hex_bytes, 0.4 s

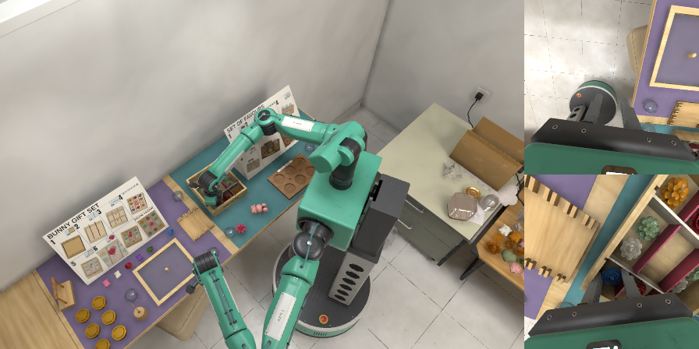R -260 1597 856, 0 100 0, 10 0 100, 37. L -216 1452 439, 1 100 -1, -62 1 79, 35. Base. Camera 1630, -2 84 54, 100 2 0

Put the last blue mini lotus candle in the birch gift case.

7F77FC800800800800874800800800800800800AE5800800800
